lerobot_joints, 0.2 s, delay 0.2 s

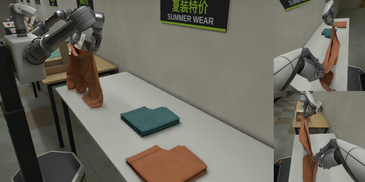R joints 118 84 -94 132 129 -57 19, 444 -172 1217, -38 0 -92, 60 76 -25, 0, tips 21 60 129, 31 62 138, 5 46 130, -11 49 129. L joints 68 74 -32 132 116 -82 35, 443 177 1217, -38 -1 -93, -61 76 24, 0, tips 17 -41 135, 26 -53 135, 9 -55 137, -11 -51 132. Torso joints 766. Base. Camera -218 -1657 1587, 52 75 -40, 81 -58 -4
{"right_j1.pos": 117.8, "right_j2.pos": 83.9, "right_j3.pos": -93.7, "right_j4.pos": 131.7, "right_j5.pos": 128.6, "right_j6.pos": -56.7, "right_j7.pos": 19.5, "right_grip.pos": 0, "right_thumb_x.pos": 20.6, "right_thumb_y.pos": 60.0, "right_thumb_z.pos": 128.9, "right_index_x.pos": 30.7, "right_index_y.pos": 62.2, "right_index_z.pos": 137.8, "right_middle_x.pos": 5.4, "right_middle_y.pos": 45.8, "right_middle_z.pos": 129.8, "right_ring_x.pos": -11.3, "right_ring_y.pos": 49.1, "right_ring_z.pos": 129.1, "left_j1.pos": 68.3, "left_j2.pos": 74.5, "left_j3.pos": -31.7, "left_j4.pos": 132.4, "left_j5.pos": 116.3, "left_j6.pos": -82.3, "left_j7.pos": 34.5, "left_grip.pos": 0, "left_thumb_x.pos": 16.8, "left_thumb_y.pos": -40.6, "left_thumb_z.pos": 134.9, "left_index_x.pos": 26.1, "left_index_y.pos": -53.0, "left_index_z.pos": 135.4, "left_middle_x.pos": 9.3, "left_middle_y.pos": -55.0, "left_middle_z.pos": 136.7, "left_ring_x.pos": -11.4, "left_ring_y.pos": -51.4, "left_ring_z.pos": 131.8, "t1.pos": 766.3, "forward.pos": 0.0, "left.pos": 0.0, "turn_left.pos": 0.0}

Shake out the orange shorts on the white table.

{"right_j1.pos": 114.0, "right_j2.pos": 80.1, "right_j3.pos": -99.8, "right_j4.pos": 130.9, "right_j5.pos": 116.5, "right_j6.pos": -49.2, "right_j7.pos": 23.7, "right_grip.pos": 0, "right_thumb_x.pos": 22.0, "right_thumb_y.pos": 79.2, "right_thumb_z.pos": 117.1, "right_index_x.pos": 18.5, "right_index_y.pos": 31.4, "right_index_z.pos": 124.8, "right_middle_x.pos": 5.4, "right_middle_y.pos": 45.4, "right_middle_z.pos": 129.6, "right_ring_x.pos": -11.4, "right_ring_y.pos": 49.0, "right_ring_z.pos": 129.0, "left_j1.pos": 64.3, "left_j2.pos": 71.4, "left_j3.pos": -37.1, "left_j4.pos": 131.2, "left_j5.pos": 103.5, "left_j6.pos": -79.7, "left_j7.pos": 34.3, "left_grip.pos": 0, "left_thumb_x.pos": 21.8, "left_thumb_y.pos": -80.4, "left_thumb_z.pos": 115.0, "left_index_x.pos": 18.2, "left_index_y.pos": -31.6, "left_index_z.pos": 124.6, "left_middle_x.pos": 5.9, "left_middle_y.pos": -41.7, "left_middle_z.pos": 129.1, "left_ring_x.pos": -11.4, "left_ring_y.pos": -52.1, "left_ring_z.pos": 131.7, "t1.pos": 765.7, "forward.pos": 0.2, "left.pos": 0.1, "turn_left.pos": 0.0}
